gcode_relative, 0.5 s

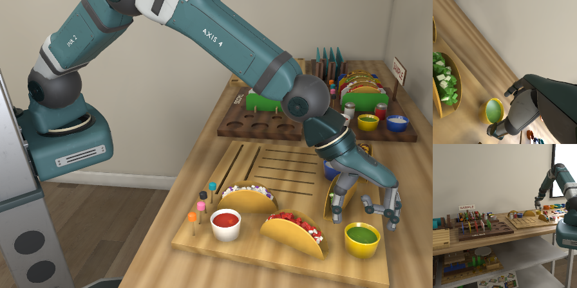R 396 -614 79, -13 -10 -99, 65 -76 -1, 48, tips 15 4 124, 15 90 125, 6 44 75. Base. Camera -62 -893 495, 47 75 -46, 83 -55 -6

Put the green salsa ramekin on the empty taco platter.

G91 G1 X-1.4 Y-1.7 Z-10.7 A0.0 B0.0 C0.0 S48.0
